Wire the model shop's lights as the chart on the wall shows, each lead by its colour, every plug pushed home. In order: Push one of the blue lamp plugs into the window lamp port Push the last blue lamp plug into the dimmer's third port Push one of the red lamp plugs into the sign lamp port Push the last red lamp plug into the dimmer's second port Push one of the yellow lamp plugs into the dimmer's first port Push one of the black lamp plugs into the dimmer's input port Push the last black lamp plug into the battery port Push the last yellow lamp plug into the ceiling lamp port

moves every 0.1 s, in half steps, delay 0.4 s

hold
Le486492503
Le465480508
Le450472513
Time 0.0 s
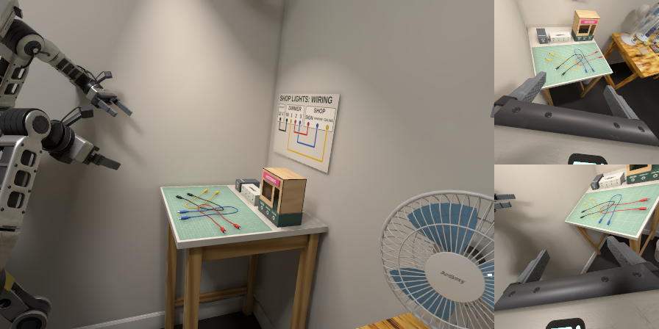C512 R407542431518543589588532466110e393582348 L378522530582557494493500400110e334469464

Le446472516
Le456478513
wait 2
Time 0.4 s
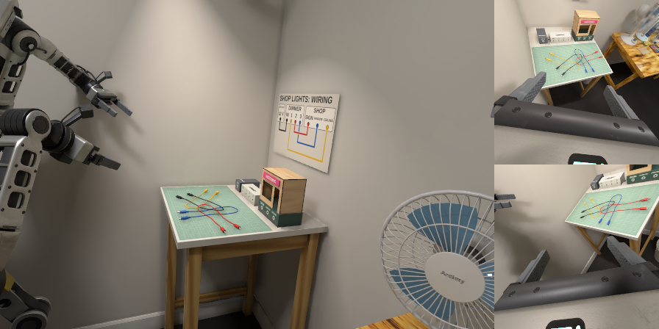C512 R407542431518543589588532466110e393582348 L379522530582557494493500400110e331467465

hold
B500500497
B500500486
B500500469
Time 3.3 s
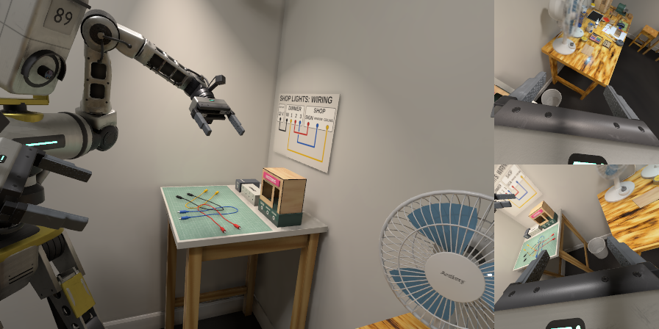C512 R443542352575543551540532414110e375582302 L492522442555557439425500433110e408463437

R499498504
hold
L497498503
hold
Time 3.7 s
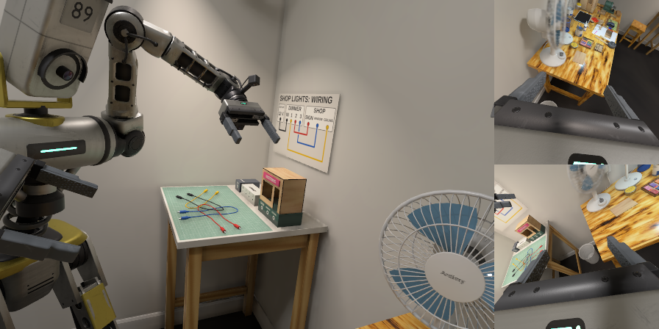C512 R452543335581543541529532410110e377582295 L512522419547557433418500443110e427463424

hold
hold
L490512514500508500461e516502503
L482528527503518501460e536506507
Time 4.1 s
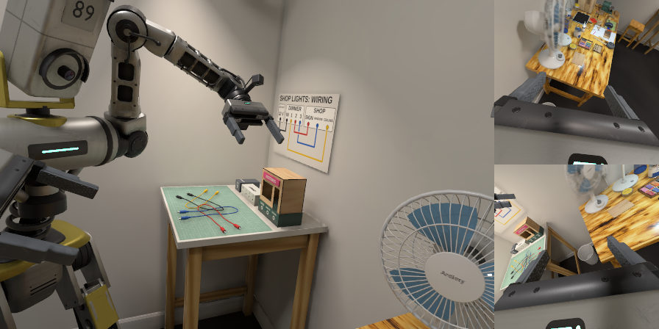C512 R452542335581543540528532410110e378582294 L513521418546557432417500444110e429463424

L472542541503528501470e557510512
L467550552503534501490e572514518
L463554557503536501500e579520521
L463556557503536501494e573520534
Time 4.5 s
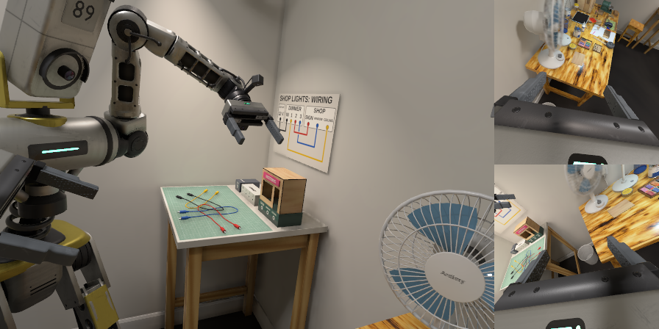C512 R452542334581543540528532410110e378582294 L512522419545557431416500446095e430463424

L462554555503536501500e564516550
L461554558504536501495
L461556558504536501500
L461556558504536501494
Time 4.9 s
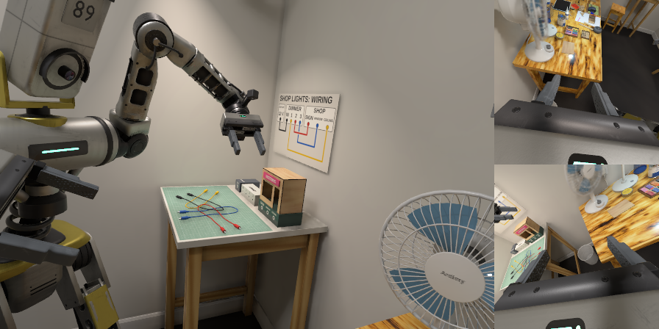C512 R452542335581543540528532410110e378582294 L505532429527559424406500466060e444466427

L461554558504538501500
L461554558504538501494e534524560
L463556557504536501500e525520567
L463554557504536499495e517518573
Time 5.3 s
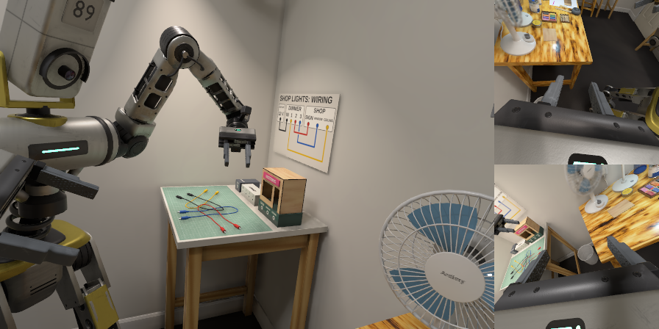C512 R452542335581543540528532410110e378582294 L497544442506561421400500492049e456469439

L461554558504536499500e513520569
L461554558504536499500e510524566
L463554557504536499500e506524566
L463554557504536499500e496524575
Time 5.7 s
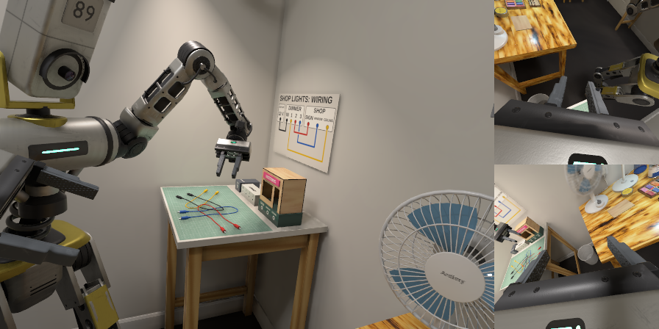C512 R452542335581543540528532410110e378582294 L488556454485563424402500520037e464474452

L461556558504536499500e488526580
L461556560503536497503e483530580
L461554560505536496500e481532574
L463554559506536498496e482536570
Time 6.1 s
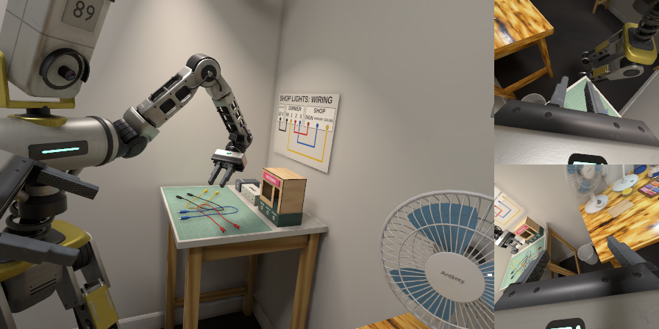C512 R452542335581543540528532410110e378582294 L481566465468564430409500542032e466479467

L461558560504536499500e482542565
L460562556503536497500e483546561
L466558541501528497500e488542546
L475552526502520499500e496536531
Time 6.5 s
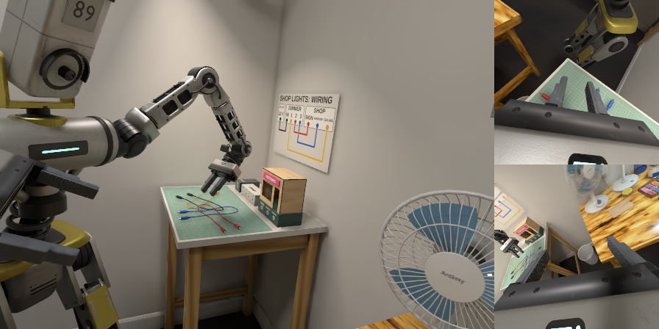C512 R452542335581543540528532410110e378582294 L472580479450567444426501567035e463486485

L483540512502510499500
L490528501
L495514498
hold
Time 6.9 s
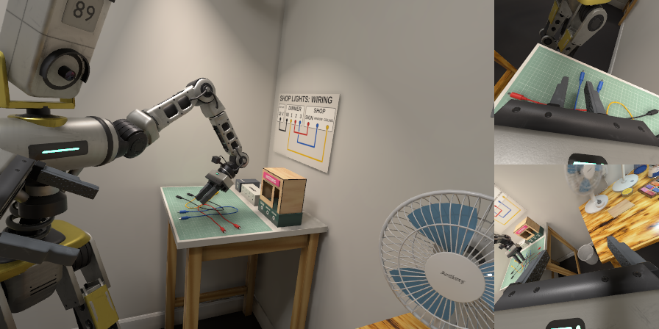C512 R452542335581543540528532410110e378582294 L464592490440568459444501583031e459495497

hold
hold
hold
L488510496
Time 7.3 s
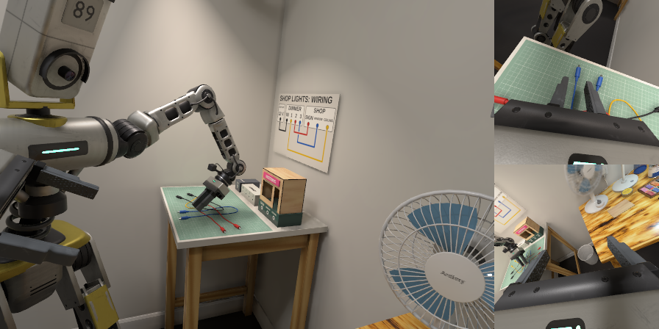C512 R452542335581543540528532410110e378582294 L461599491438569462448500585031e460499500

L477520489500502500500
L469528483
L468530481
L473524484
L482516489
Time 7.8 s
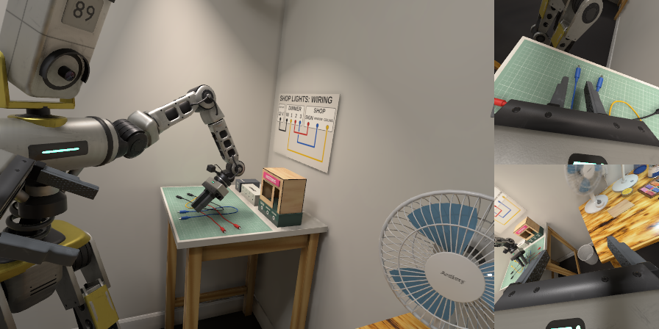C512 R452542335581543540528532410110e378582294 L460600491438569462448500586031e460499500

L487510494
L492506496
hold
hold
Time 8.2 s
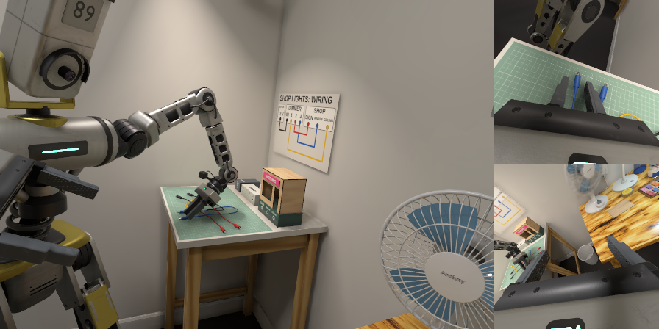C512 R452542335581543540528532410110e378582294 L454605487438569463449500586031e460501501

L500500500500500500469
hold
hold
hold
L503498501
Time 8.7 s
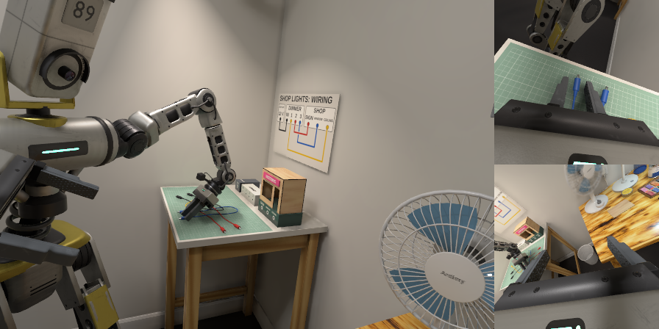C512 R452542335581543540528532410110e378582294 L452607487438569463449500586031e460502501

L509484501500496500500
L516470503500490500500
L518468502500480500500
L518474502500468500500
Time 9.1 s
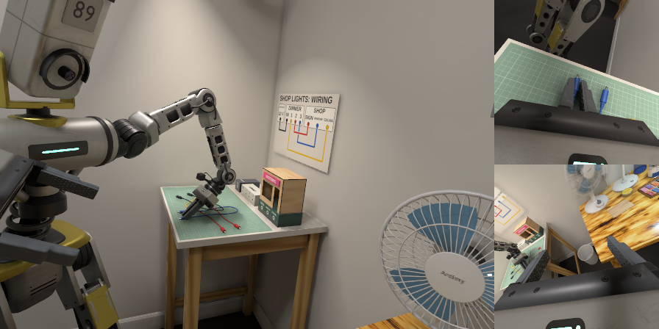C512 R452542335581543540528532410110e378582294 L452607487438569463449500586011e460502501

L520478504500462500500
L524480502500462500500
L526482502500462500500e499492496
L527486504500462500500e504492492
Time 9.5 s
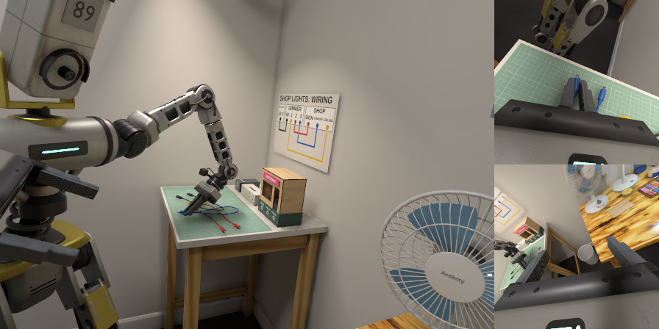C512 R452542334581543540528532410110e378582294 L454603487440569460444500583011e458499500

L529490505500462500500e502496495
L531494504498462501500e507500495
L532496506500462500500e504500499
L532498506500462500500e499502503
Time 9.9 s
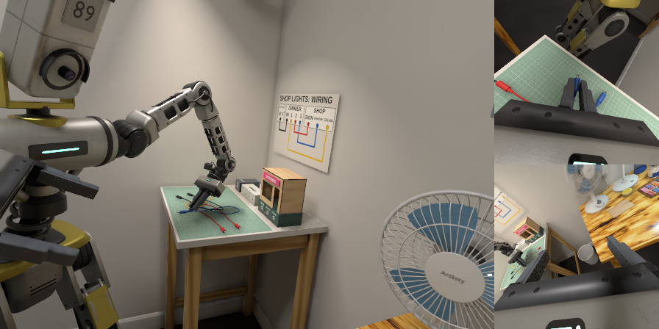C512 R452542335581543540528532410110e378582294 L460597488455569443422500562011e456496501

L531500504500460500500e503502497
L531502504500460500500e505502496
L532500506500462500500e505500496
L532500506500462500500e508500493
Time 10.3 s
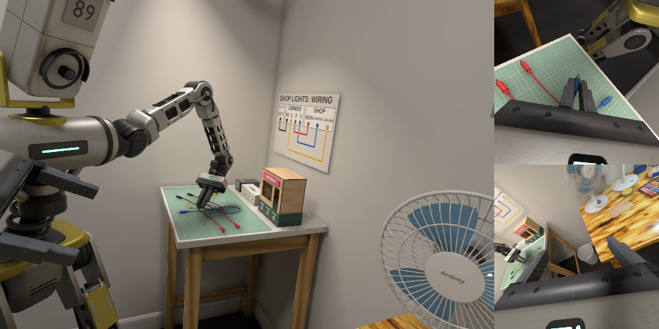C512 R452542334581543540528532410110e378582294 L466596489472569433407500538011e457495500

L532502506500462500500e504498494
L532502506500462500500e499496498
L532500506500462500500e506496494
L532500506500462500500e507494491
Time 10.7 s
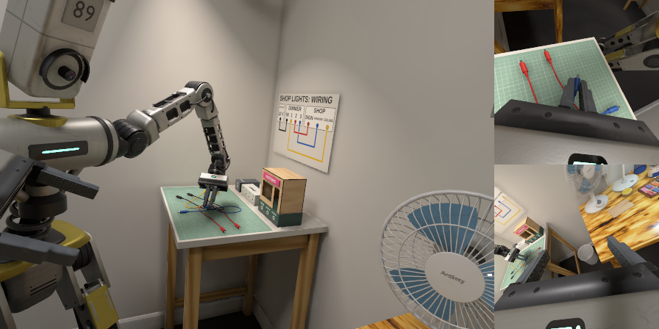C512 R452542335581543540528532410110e378582294 L473596490493569428400500510011e458496499

L532500506502462499500e500494494
L532500506500462500500e502494493
L532500506499460498500e509496489
L532502508500460500500
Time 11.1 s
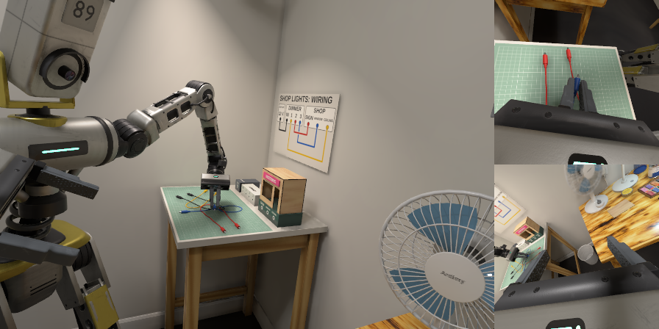C512 R452542335581543540528532410110e378582294 L480596491513568428402500481011e459495498

L532502508500462500500e501492491
L532500506500462500500e509492484
L532500506502462499500e509492484
L532500508502462499500e511492483
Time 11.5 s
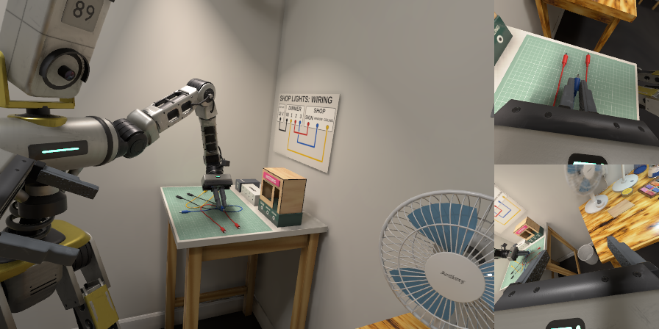C512 R452542335581543540528532410110e378582294 L487596493533569435411500454011e460494496

L530500509500462500500e512494481
L530502507500462500500e509494484
L532500506500462500500e514494478
L530500509500462500500e515494476
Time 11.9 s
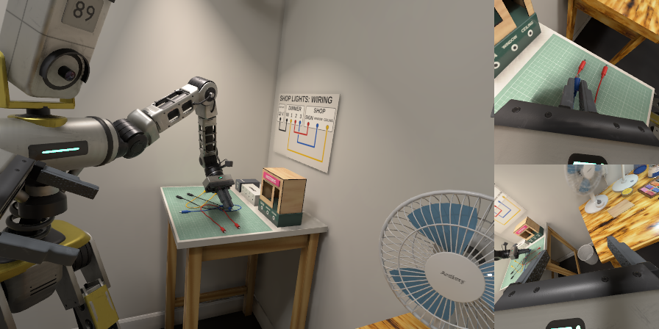C512 R452542334581543540528532410110e378582294 L494596494550569448428500431011e461493493

L530500509500462500500e515494476
L530500507500462500500e519496470
L530502509500462500500e517496471
L530504509500460500500e521500468
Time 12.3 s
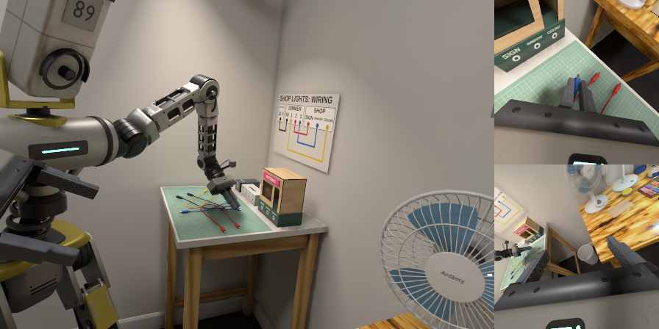C512 R452542335581543540528532410110e378582294 L500596496563569464450500413011e464491489

L529504509500460500500e532504453
L529504509502462499500e542510439
L529508509500462500500e544518430
L527508512500462500500e542522424
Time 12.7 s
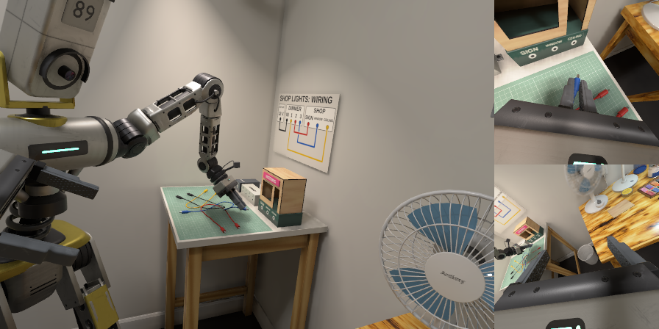C512 R452542334581543540528532410110e378582294 L507597497570569483476500403011e468490484

L527510512500462500500e540526419
L525510510500462500500e535530418
L520512508502468499500e528530427
L517510507502474499500e520528440
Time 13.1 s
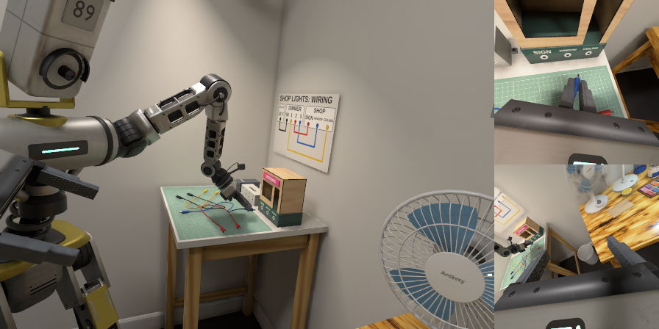C512 R452542334581543540528532410110e378582294 L513598499572569504505500400011e475493472

L517510507500484500500e514524461
L515510507e511520477
L508508504500498500500
L503502501
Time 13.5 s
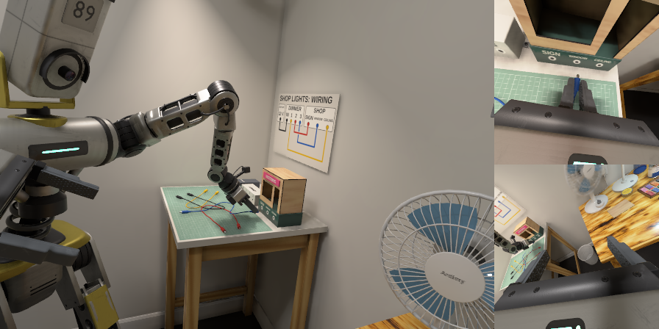C512 R452542334581543540528532410110e378582294 L518600502569569523531500405011e483499455

hold
hold
hold
hold
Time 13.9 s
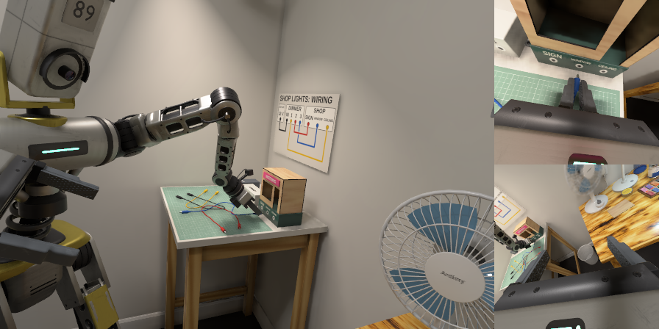C512 R452542335581543540528532410110e378582294 L521602503567569528538500408011e485503450

hold
L498500501
hold
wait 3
L513498506e504508492
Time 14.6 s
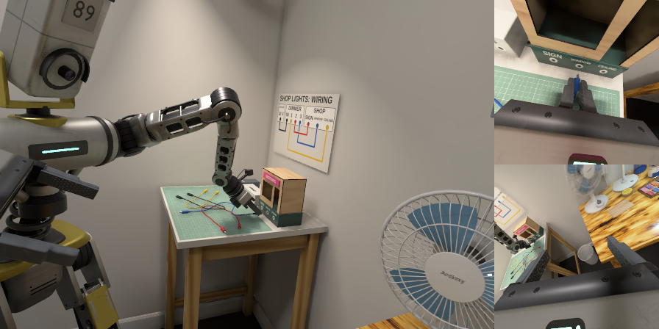C512 R452542335581543540528532410110e378582294 L521602503567569528539500408011e485503450

L525498510e506516485
L527500510e506514485
L520500508e504514488
L515498507e505514490
L517500507e505514490
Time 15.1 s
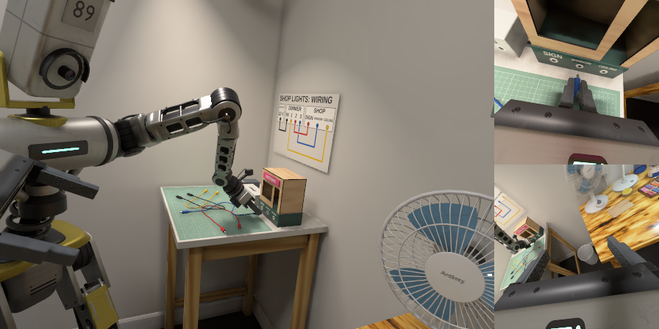C512 R452542335581543540528532410110e378582294 L522602503567569528539500408011e486504449

L520500508e505514490
L522500507e504512492
L517500507e503510497
Le503508497
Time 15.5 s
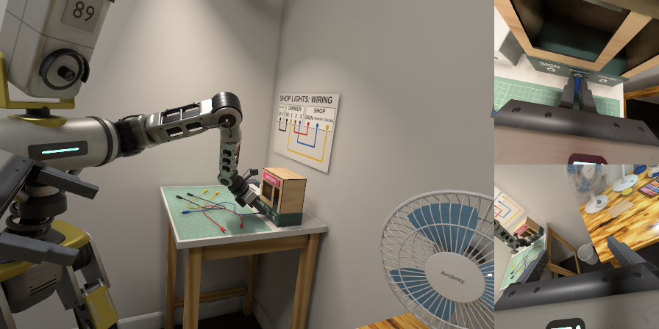C512 R452542334581543540528532410110e378582294 L526602505567569528538500408011e487507446

L505500502
L500498500e502512482
L497498499
hold
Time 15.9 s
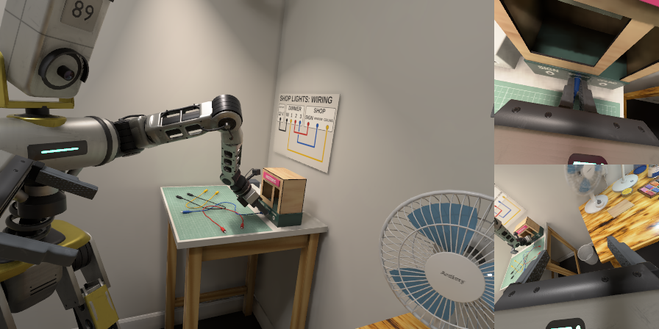C512 R452542334581543540528532410110e378582294 L527602506566570528539500408011e487508445

hold
hold
hold
hold
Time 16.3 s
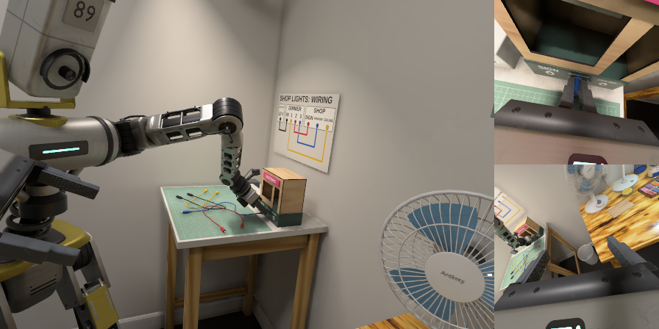C512 R452542335581543540528532410110e378582294 L527602506567569528539500408011e488510442

hold
hold
hold
hold
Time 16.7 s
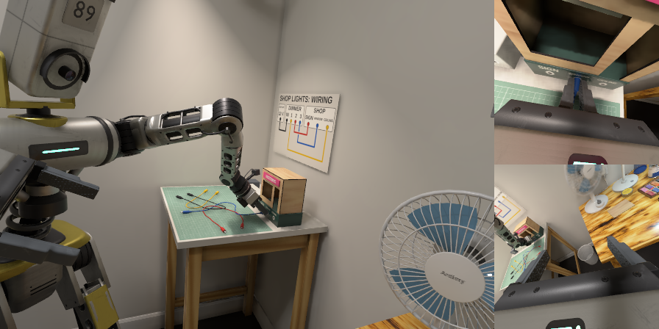C512 R452542335581543540528532410110e378582294 L527602506567569528539500408011e488510442

hold
hold
hold
hold
hold
